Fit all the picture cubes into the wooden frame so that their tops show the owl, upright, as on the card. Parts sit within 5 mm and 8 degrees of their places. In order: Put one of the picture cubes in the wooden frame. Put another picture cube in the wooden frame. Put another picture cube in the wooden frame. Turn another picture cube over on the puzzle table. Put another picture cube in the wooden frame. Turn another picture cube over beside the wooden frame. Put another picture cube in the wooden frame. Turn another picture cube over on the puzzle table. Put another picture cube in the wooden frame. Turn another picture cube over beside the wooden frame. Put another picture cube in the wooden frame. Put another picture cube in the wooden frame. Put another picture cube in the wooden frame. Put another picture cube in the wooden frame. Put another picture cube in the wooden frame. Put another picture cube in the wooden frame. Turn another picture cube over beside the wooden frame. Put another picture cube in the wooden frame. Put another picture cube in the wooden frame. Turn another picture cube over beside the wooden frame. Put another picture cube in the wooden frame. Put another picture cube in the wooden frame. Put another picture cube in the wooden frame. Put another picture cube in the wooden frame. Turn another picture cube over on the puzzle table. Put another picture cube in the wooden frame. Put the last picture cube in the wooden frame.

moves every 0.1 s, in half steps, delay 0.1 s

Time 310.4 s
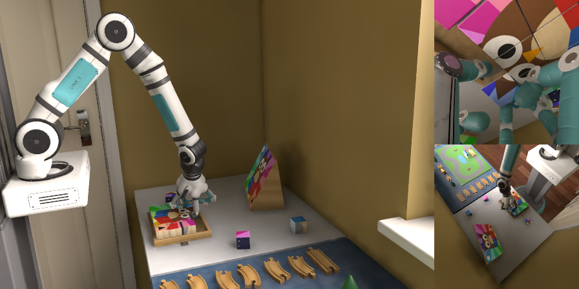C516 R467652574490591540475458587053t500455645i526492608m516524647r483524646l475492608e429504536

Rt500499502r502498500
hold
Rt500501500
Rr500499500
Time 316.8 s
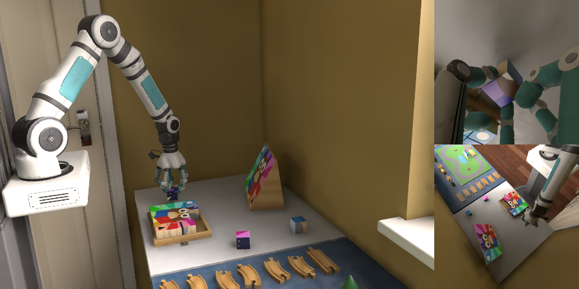C516 R449643610500600501600500504036t500469647i526492608m513520646r487520647l475492608e406498560

R523460447510450501500
R525484448512442500500
R524490449513440498500
R522492450512442497500
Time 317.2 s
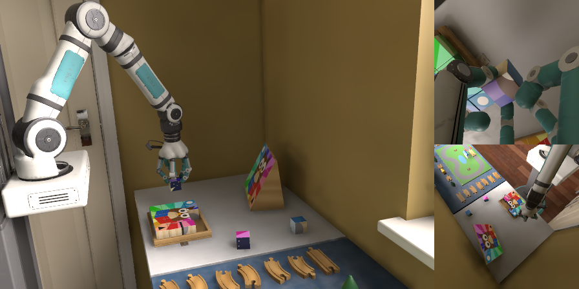C516 R454635600498600509592498539036t500469647i526492608m513520646r487520647l475492608e406494550

R520494451512442497500
R520496454513442494500
R521496452514442493500
R521496452513444491500
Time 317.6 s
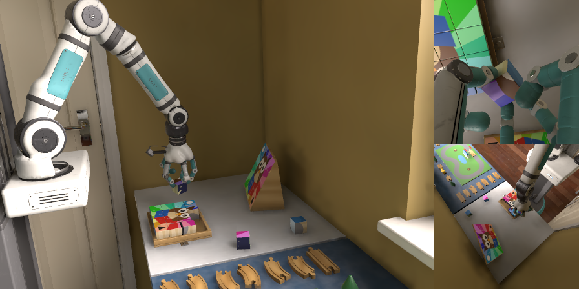C516 R458634590496598517568490573036t500469647i526492608m513520646r487520647l475492608e408493544

R520498451513444491500
R520500451514442488500
R520500451516442487500
R520500451516442487500
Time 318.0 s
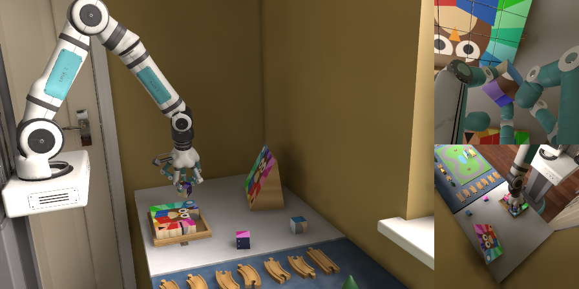C516 R463634580494596526532478592036t500469647i526492608m513520646r487520647l475492608e412493538

R522502450515442486500
R526504445515442483500
R525506440515448483500
R521514448511464488500
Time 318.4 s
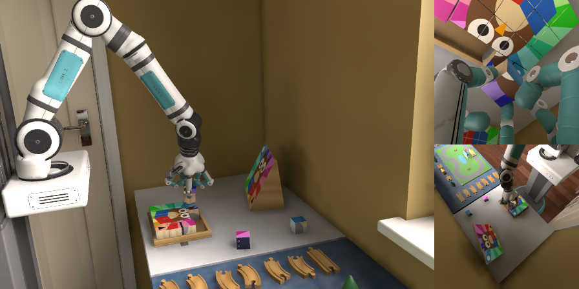C516 R469635570491594534489466593036t500469647i526492608m513520646r487520647l475492608e417494532

R515518461506480494500
R508512480
hold
hold
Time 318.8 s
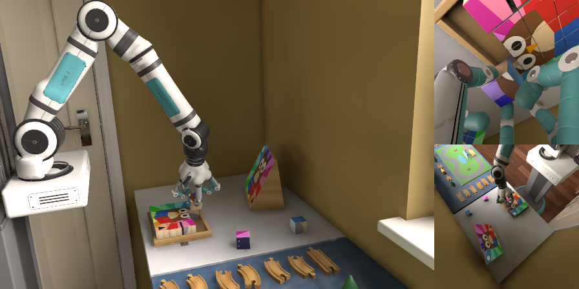C516 R472638563490593536476462590036t500469647i526492608m513520646r487520647l475492608e420497530

hold
R496508498501500497500
R495520496502500496500
R495534496502502496500
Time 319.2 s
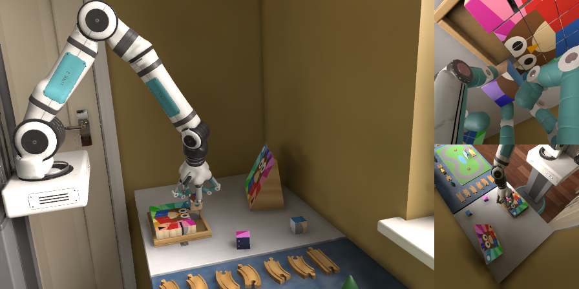C516 R471640564491593536476463590036t500469647i526492608m513520646r487520647l475492608e421497530

R498540497502502496500
R495530496
R491516497
R492514498
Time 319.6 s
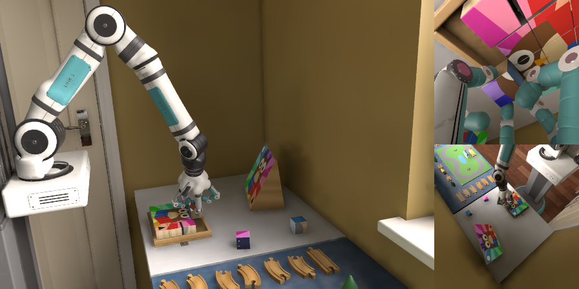C516 R471647563493592538476462589036t500469647i526492608m513520646r487520647l475492608e425500531

R494520499
R498518501
R498514504
R496510505
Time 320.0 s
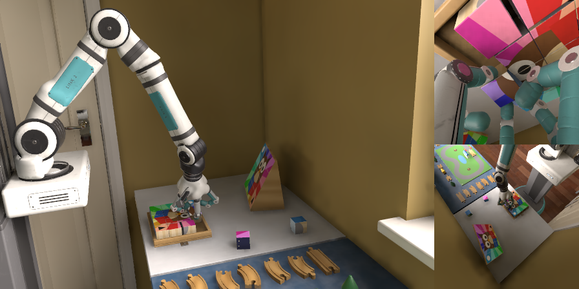C516 R470650563493592538476462589036t500469647i526492608m513520646r487520647l475492608e428502531

R498506504
hold
hold
Rt500487500m502502500r497502499
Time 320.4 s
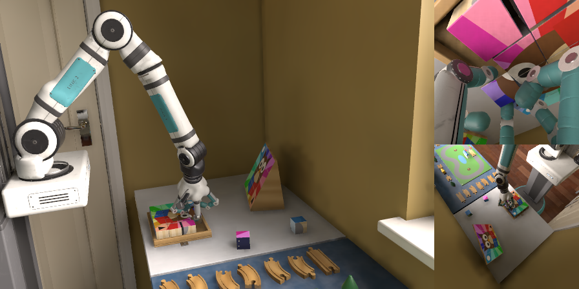C516 R470652564493592537476462589036t500469647i526492608m513520646r487520647l475492608e429503532

Rt500489499m503504500r495504499
Rt500490498m504506500
Rt500487499m502503500r497503500
Rt500492500m499500500r501500500
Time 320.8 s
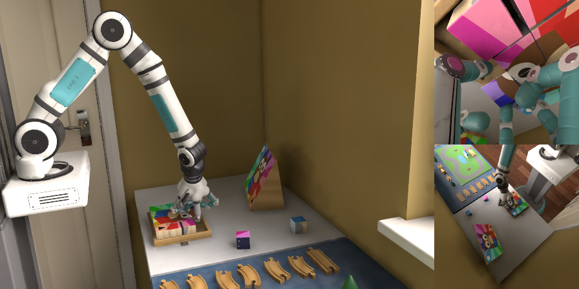C516 R470652564493592538476462589050t500458646i526492608m516524646r483523646l475492608e429503532

Rt500496501m498498500r502498500
Rt500501501
Rm499498500
hold
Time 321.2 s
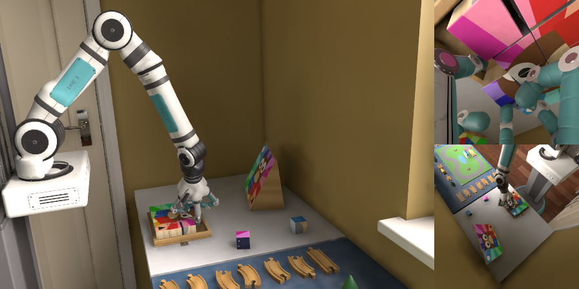C516 R470652564493592538476462589052t500452647i526492608m515523646r484522646l475492608e429503532

hold
R498498501
R496498505
R495494510
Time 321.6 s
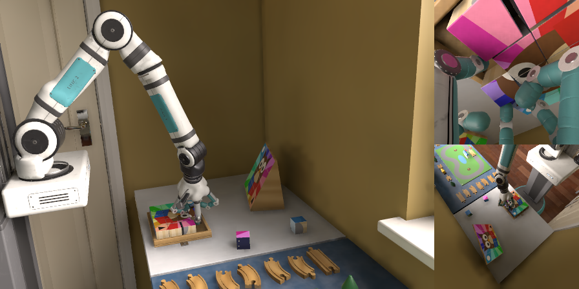C516 R470652565493592538476462589051t500453647i526492608m514522646r484521646l475492608e429503532

R494484513
R498454508
R511428498499502498500m501500500
R555434474496510498500
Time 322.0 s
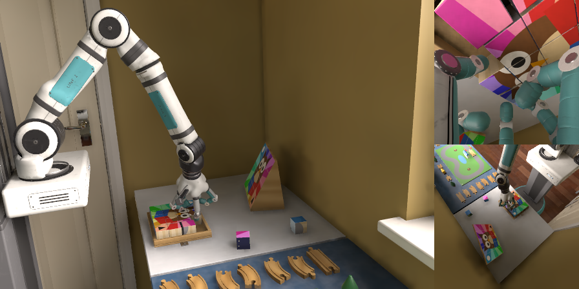C516 R469645567494593537476462589051t500453647i526492608m514522646r484521646l475492608e422498532

R598456453493518497500
R624478441491524497500
R627490438488530493500
R626496437488532493500
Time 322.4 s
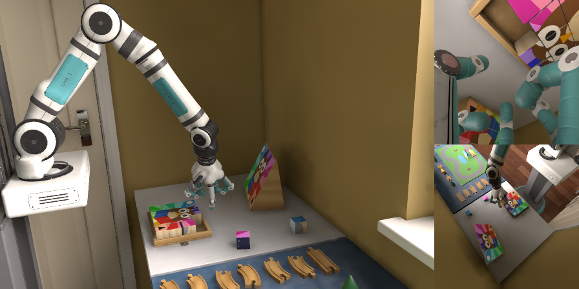C516 R491637557501595533488468594051t500453647i526492608m515522646r484521646l475492608e426501528

R626500437489534490500
R624504438491534489500
R624508441491532489500
R622514442493528490500
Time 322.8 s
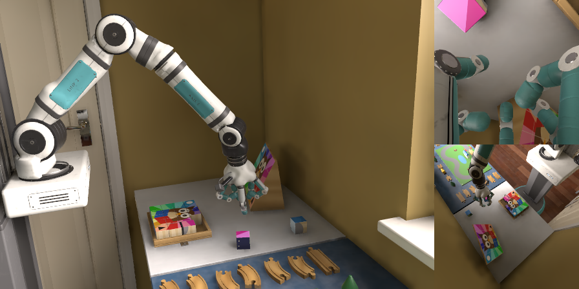C516 R518638544513596524510475596051t500453647i526492608m515522646r484521646l475492608e436510524

R612518445495524492500
R581520459496514493500
R548518475
R521512491501502497500
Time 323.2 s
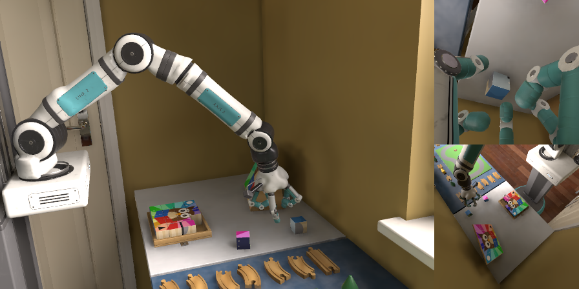C516 R539642535520596518522478595051t500453647i526492608m515522646r484521646l475492608e445521522

R505504497
hold
hold
R500488500501510502500
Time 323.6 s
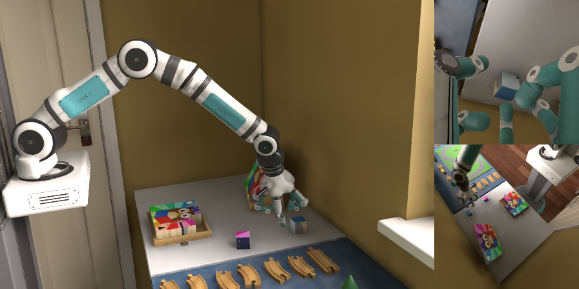C516 R541643534521596518522477595051t500453647i526492608m515522646r484521646l475492608e446522522

R501476502503522505500
R502472503507544510500
R502478503510564515500
R504484507512578518500
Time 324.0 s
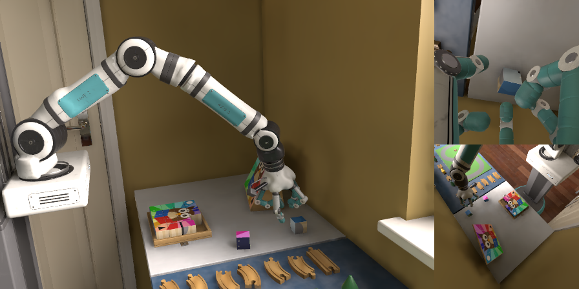C516 R541639534520597517545476586051t500453647i526492608m515522646r484521646l475492608e445520522

R507490507510584519500
R510496508509586518500
R511500510509586518500
R512502511509588518500
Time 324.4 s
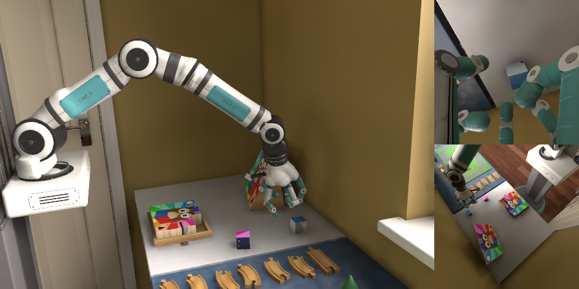C516 R543638536516598513588480542051t500453647i526492608m515522646r484521646l475492608e447523524

R512504511508590516500
R511502510507590514500
R511502510506590513500
R511504510504592514500
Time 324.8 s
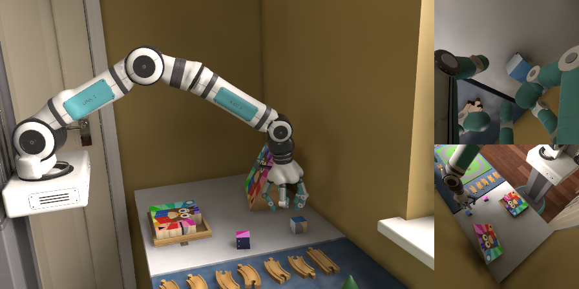C516 R546639538511599509597491478051t500453647i526492608m515522646r484521646l475492608e450528526

R511506510504592514500
R512504511503592512500
R511504510502594511500
R511506510499594510500
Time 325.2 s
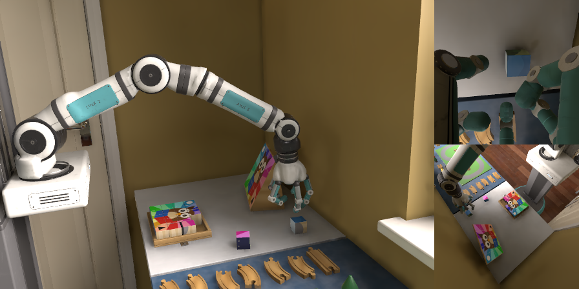C516 R549640541506600506563500422051t500453647i526492608m515522646r484521646l475492608e453535529

R513504508499594510500
R514506510498592508500
R513508513497584507500
R513508513498562504500
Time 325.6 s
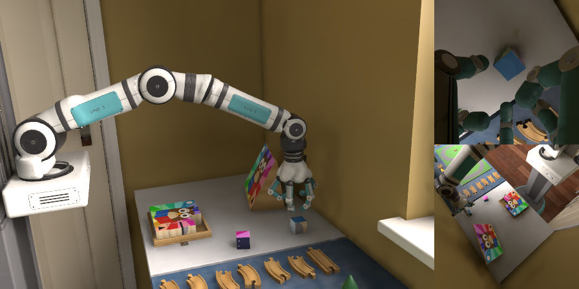C516 R551642543502600502500502400051t500453647i526492608m515522646r484521646l475492608e456544531

R511506510499538503500
R505502504500518500500
hold
R497498499500500500500
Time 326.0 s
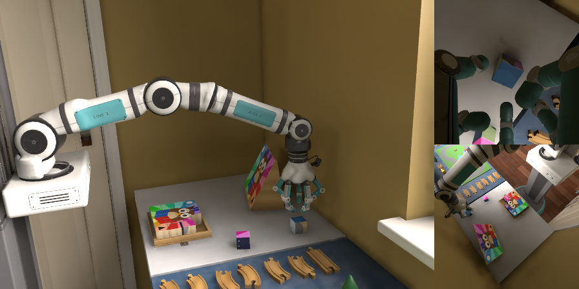C516 R554643545500600500475501403051t500453647i526492608m515522646r484521646l475492608e457548532

hold
R499498498
hold
R499496498500498500500
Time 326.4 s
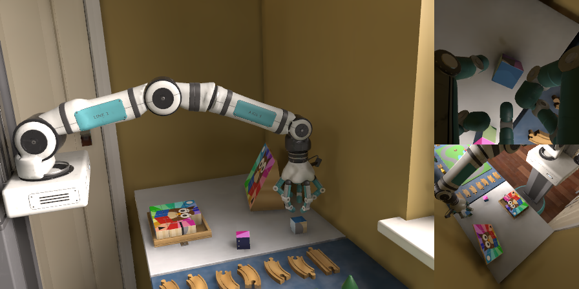C516 R554643545500600500475500403051t500453647i526492608m515522646r484521646l475492608e457548532

R498486497500490500500
R499480496500478500500
R501490487500456500500
R502510482500438500500
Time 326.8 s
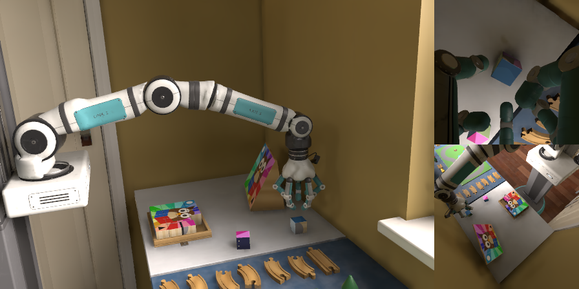C516 R554641544500600500493500400051t500453647i526492608m515522646r484521646l475492608e457548531

R502522482500446500500
R501520487502464499500
R500510493501482497500
hold
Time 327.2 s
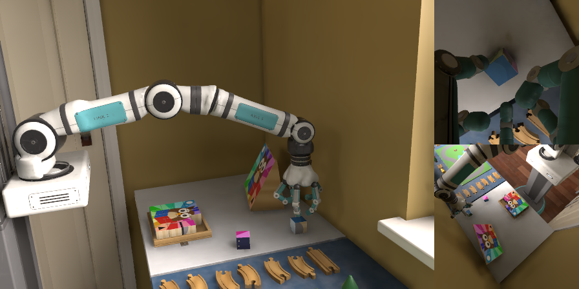C516 R555645541500600501522501402051t500453647i526492608m515522646r484521646l475492608e458550530

R497498499500498500500
hold
hold
R497506499
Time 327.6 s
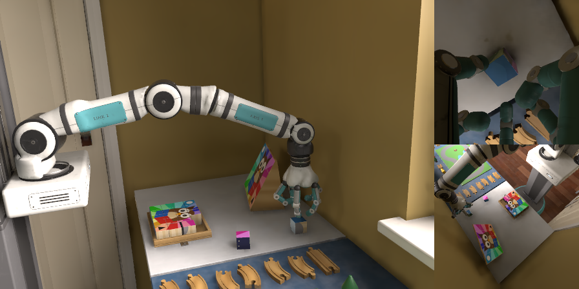C516 R555645541500600501523501403051t500453647i526492608m515522646r484521646l475492608e458551530

R496518501
R497532502
R497538502
R498534501
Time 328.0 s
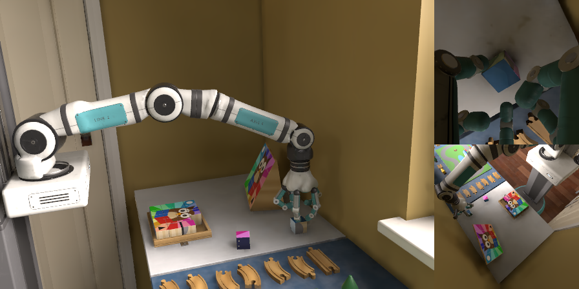C516 R554651541500600501522501403051t500453647i526492608m515522646r484521646l475492608e459554530

R497526499
R497512499
hold
hold
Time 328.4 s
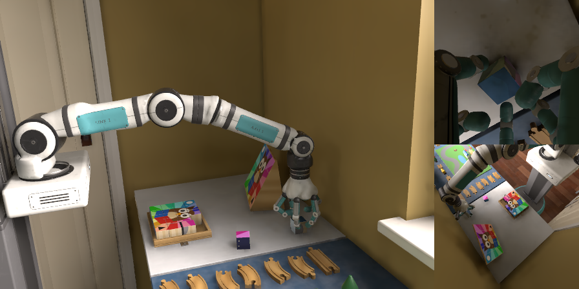C516 R554655541500600501522501403051t500453647i526492608m515522646r484521646l475492608e459556531

Rt500511500m498497500r503497500
Rt500514500
Rt500514500m498497500
Rt500509500
Rt500506499r500499500
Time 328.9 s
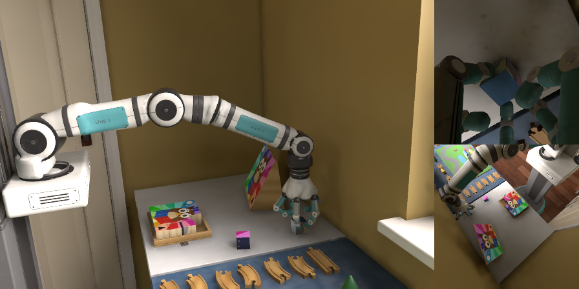C516 R554655541500600501522501403038t500466647i526492608m514519647r487519647l475492608e459556531

R497498499498500501500t500509498m499497500r500497500
Rt500511497m499495500r501496500
Rt500512496m498494499r501494499
Rt500512495m498492498r502492498
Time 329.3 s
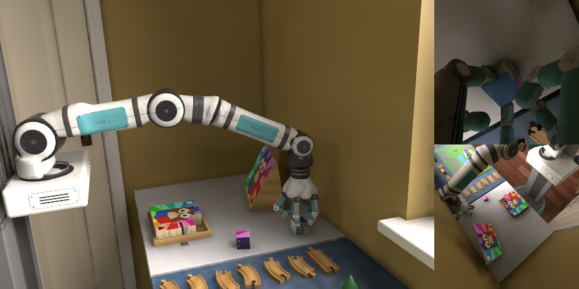C516 R554655542500600500522500403037t500469648i526492608m513520648r486520648l475492608e459557531

R499500498t500513494m498490496r502490496
Rt500513493m499489495r502488495
hold
R497496499
